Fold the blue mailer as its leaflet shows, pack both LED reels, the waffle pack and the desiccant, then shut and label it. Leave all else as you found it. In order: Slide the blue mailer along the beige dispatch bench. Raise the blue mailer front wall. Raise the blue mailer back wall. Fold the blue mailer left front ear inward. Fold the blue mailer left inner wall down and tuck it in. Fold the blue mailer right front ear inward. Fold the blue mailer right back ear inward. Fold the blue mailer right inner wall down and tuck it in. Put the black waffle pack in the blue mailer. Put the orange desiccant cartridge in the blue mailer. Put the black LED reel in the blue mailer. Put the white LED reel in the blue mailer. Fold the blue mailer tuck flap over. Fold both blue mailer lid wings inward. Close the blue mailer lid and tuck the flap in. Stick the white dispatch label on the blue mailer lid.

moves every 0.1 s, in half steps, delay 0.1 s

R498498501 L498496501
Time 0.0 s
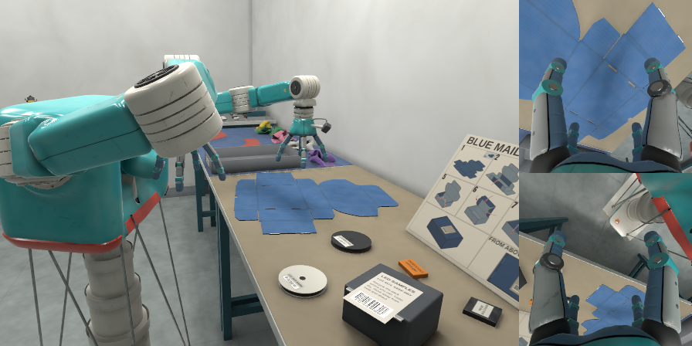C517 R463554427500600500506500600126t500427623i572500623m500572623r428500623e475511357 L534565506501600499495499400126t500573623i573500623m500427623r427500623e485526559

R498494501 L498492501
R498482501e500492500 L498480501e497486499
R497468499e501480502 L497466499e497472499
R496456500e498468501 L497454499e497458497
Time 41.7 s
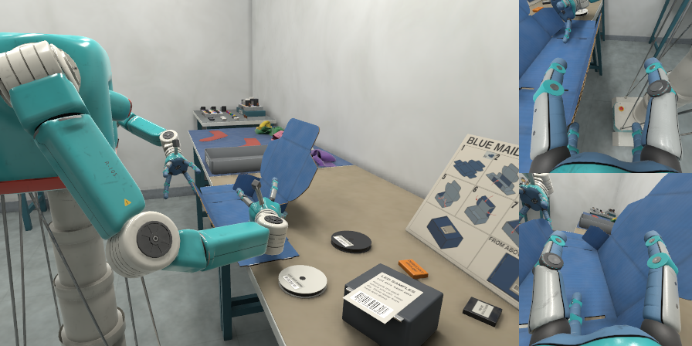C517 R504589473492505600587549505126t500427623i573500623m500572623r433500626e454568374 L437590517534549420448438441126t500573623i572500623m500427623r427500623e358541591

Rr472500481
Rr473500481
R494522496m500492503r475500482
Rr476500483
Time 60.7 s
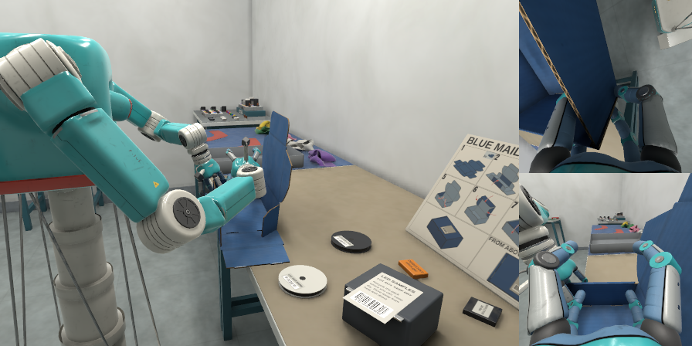C517 R488570511485501599570571510099t500443623i556500623m500556623r444500623e460566398 L467600517534594503428528436021t500524622i515500620m500489619r494500616e401551571

R503520563 Lt500493497i488496493m501508496r505497497
R501536525 Li488496493m501508496r505497497
R499532503 Li487496493m501508496r505497497
R499526496 Lt500494498i488496494m501507496r504496497
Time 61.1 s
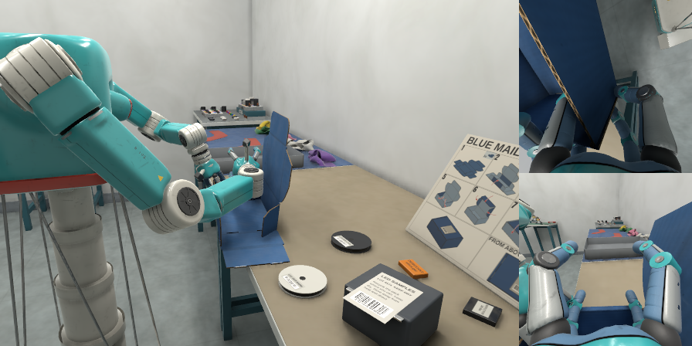C517 R488573523486499599570570511097t500443623i556500623m500554624r447500624e458565409 L466600517534594503429528436021t500524622i515500620m500489619r494500616e401551571

R499524496498500501500m500503499r495500499 Li489496494m501507496r504496497
Rm500505499r493500499 Lt500493498i488496494m501508496r505496497
R500522496r492500499 Li488496494m501508496r505496497
R500526496m500507499r490500498 Lt500494498i488496494m501508496r505496497
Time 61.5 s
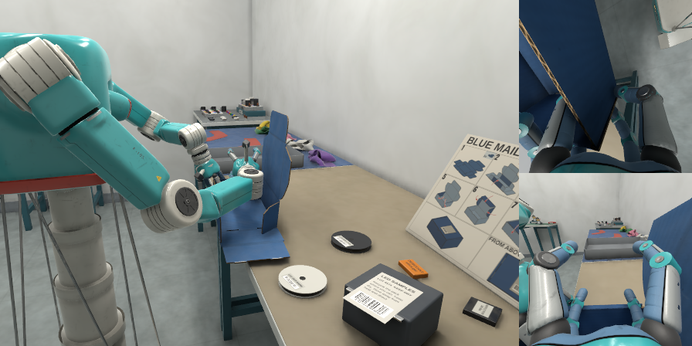C517 R488573523486499599570570511095t500443623i556500623m500552624r449500624e458565409 L466600517534594503429528436021t500523622i515500620m500489619r494500616e401551571

R500530496m500508499r489500498 Li488496494m501509496r505496497
R500534496m500509499r488500498 Li488496493m501509495r505496497
Rm500509498r487500497 Li488496494m501509495r505496497
R500536494m500510498r486500497 Li488496494m501509495r505496497
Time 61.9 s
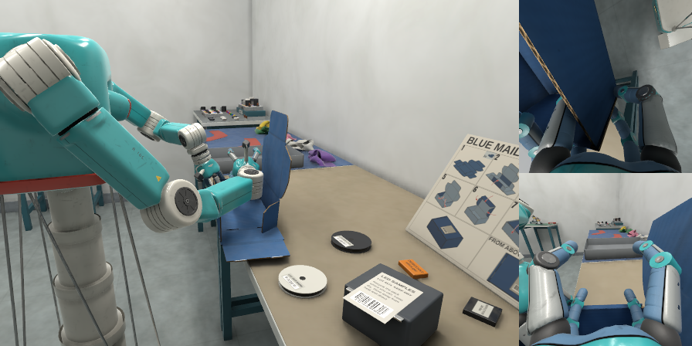C517 R488573523486499599570570511095t500443623i556500623m500552624r449500624e457565410 L466599517534594503429528436021t500523622i515500620m500489619r493500616e401551571

R500538494m500511498r485500497 Li488495494m501509495r505496497
Rr484500497 Li488495493m501509494r505496496
Rm500512498r483500496 Li488495493m501510494r505496496
Rm500513498r482500496 Li488495493m501510494r505495496
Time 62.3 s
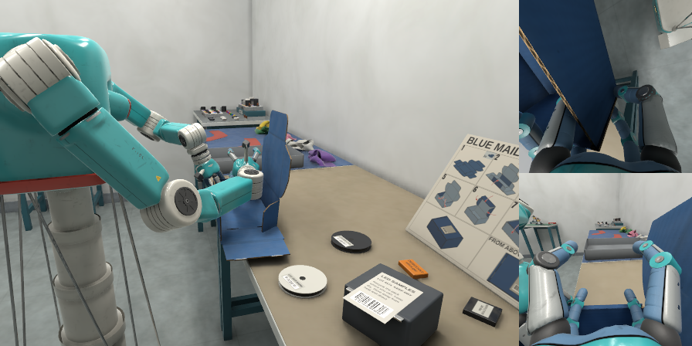C517 R488573523486498599570570511096t500443623i556500623m500553624r449500624e457565410 L466600517534594503429528436021t500523622i514500620m500489619r493500616e401551571

Rm500513497r481500495 Li488495494m501510495r505495497
Rm500514497r480500495 Lt500496499i491495496m501506497r505495498
Rr479500495 Lt500497499i492495496m501505497r503495498
Rm500515496r478500494 Lt500498500i491495496m501504498r502496499
Rm500516496r477500494 Li491495495m501505497r501496499
Rr477500493 Lt500498500i492495496m501506498r501496500
Rm500517496r476500493 Li493495496m501505497r501496499
Rr475500493 Li493495497m501505498r501496500
Rm500518495r474500492 Lt500499499i493496496m501505497r501496499
Rm500519495r473500492 Li493496497m501505498r501496500
Li493496497m501505498r501496500
Rm500520495r472500491 Lt500499500i494496497m501505498r501496500
Rr471500491 Li494496497m501505497r501496499
Rm500521494r471500490 Lt500497500i492496497m501507497r503496499
R500536494m500521494r470500490 Li492496497m501507497r503496499
Rm500522494r470500490 Li492496496m501507497r503496499
Rr469500489 Li492496496m501506497r503496498
Rm500523493r468500489 Li492496496m501506497r503496498
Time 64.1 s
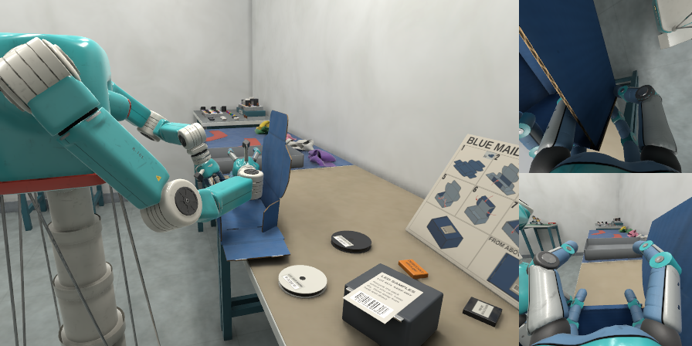C517 R488573523486499599570570511097t500443623i556500623m500554624r446500624e457565410 L466599517534594503429528436021t500523622i514500620m500488620r493500617e401551571

Li492496496m501506497r503496498
Rm500523493r467500488 Lt500497499i491496496m501508496r503496498
Rm500523493 Lt500491496i485495491m501514492r510496494
Rm500523493r467500487 Lt500486494i480495487m501518488r514496490
Rm500523493 Li479495487m501519488r514496490
R499538492m500523493r467500487 Li479495487m501519488r515496490
Rm500523493r467500487 Li478495487m501519488r515496490
Li478495487m501519488r514496490
Lt500488495i478495486m501518488r514495490
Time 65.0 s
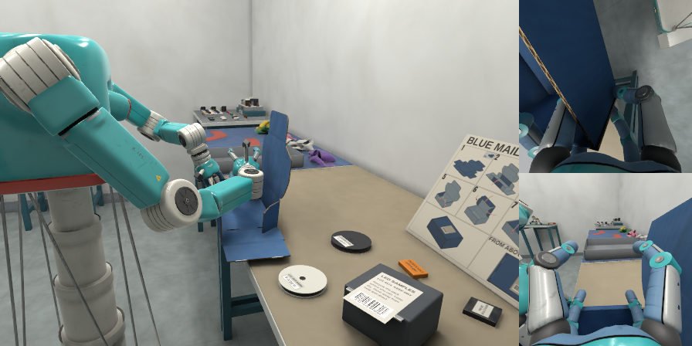C517 R488573523486499599570570511098t500443623i556500623m500555624r446500624e457565410 L466600517534594503429528436019t500522622i515500620m500490620r494500617e401551571

Rm500523492r466500486 Li478495486m501518488r514495490
Li478495486m501519487r514495489
Li478494486m501519488r514495490
Li478494486m501519488r514495490
R498538494m500522493r466500486 Li478494486m501519487r514495489
Lt500489496i478494486m501519487r514495490
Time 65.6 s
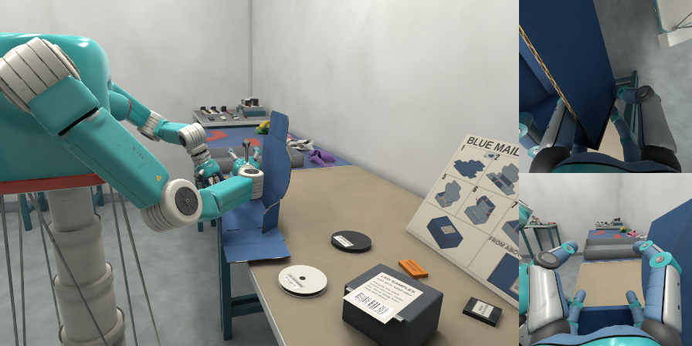C517 R488573523486499599570570511100t500443623i556500623m500557623r445500624e458565410 L466599517534594504429528436018t500522622i515500620m500490620r494500617e401551571

R497538493 Li478494486m501519487r514495490
Li478494487m501519487r514495490
Li478494486m501519486r514495489
Rm500520494 Li478494486m501519487r514495490
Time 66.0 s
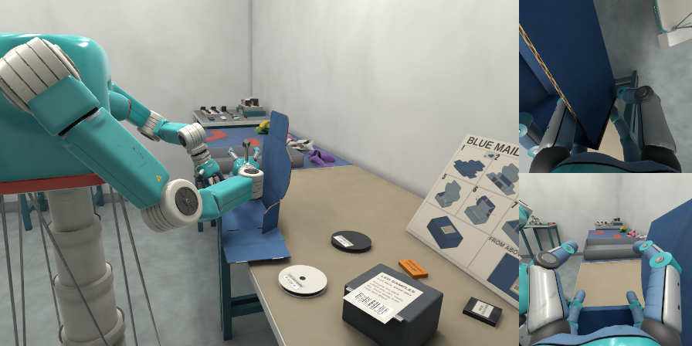C517 R488573523486499599570570511101t500443623i556500623m500558623r444500624e458565410 L466599517534594503429528436019t500523623i515500621m500489620r494500617e401551571

Lt500490496i481494489m501516490r512495491
Rm500519494 Lt500494498i485494492m501511493r509494494
Lt500496499i488494494m501508495r505495497
Rm500518494 Lt500497499i490495495m501506496r503496498
Lt500498499i492495496m502505497r501496499
Rm500517495 Li493496497m502504498r501496499
Lt500498500i494496498m502503499r501497500
Lt500499500i494496498m502502499r500497500
Rm500516495 Li494496497m502502499r500497500
Li493497497m502502499r500497500
Li493497497m502503499r500497500
Li494497497m502502499r500497500
Rm500515496 Li494497497m502502499r500497500
Li494497497m502502499r501497500
Li494497497m502502499r501497500
Rm500514496 Li494497497m502502499r501497500
Li494497497m502502499r501497499
Li494497497m502502499r501497499
Rr468500486 Li494497498m502502500r501497500
Rm500513496 Li494497498m502502499r501497500
Li494497498m502503499r501497500
Li493497497m502503499r501497500
Li493497497m502502499r501497500
R495540493 Li494497497m502502499r501497499
Li494497497m502502499r501497499
Rm500513497 Li494497497m502502499r501497499
R496542495 Li494497497m502502499r501497499
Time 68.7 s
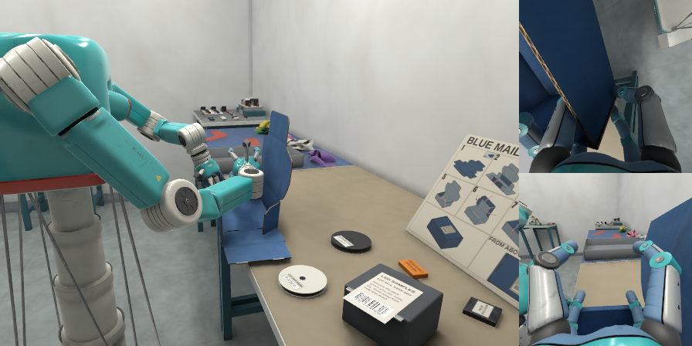C517 R489573523487499599570571510099t500443623i556500623m500557623r444500623e458565410 L466599517534594503429528436021t500523623i515500621m500488620r493500618e401551571

Li494497497m502502499r501497499
Li494497497m502502499r501497499
R497544493 Li494497498m502502500r501497500
Li494497498m502502500r501497500
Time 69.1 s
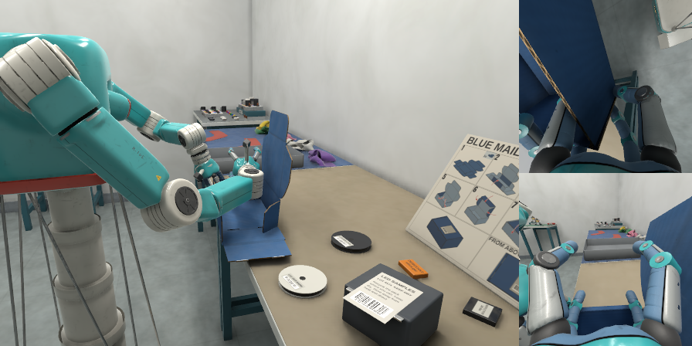C517 R489573523487498599570571511100t500443623i556500623m500557623r444500623e457565410 L466599517534594503429528436021t500523623i515500621m500488620r492500618e401551571

Rr468500487 Li494497498m502502500r501497500
Rm500512497 Li493497497m502502499r501497500
Li493497497m502502499r501497500
Li493497497m502502499r501497500
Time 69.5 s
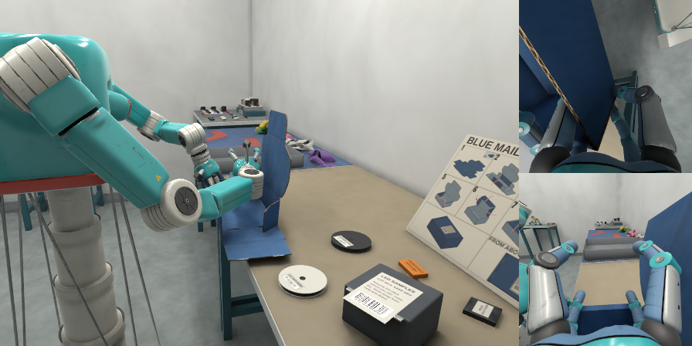C517 R489573523487499599570571510099t500443623i556500623m500556623r444500623e457565410 L466599517534594503429528436021t500523623i515500621m500488621r492500618e401551571

R495542493 Li493497497m502502499r501497499
Li493497497m502502499r501497499
Rr469500487 Li493497496m502502499r501497499
R497538493 Lt500494498i488496493m502509495r507497496
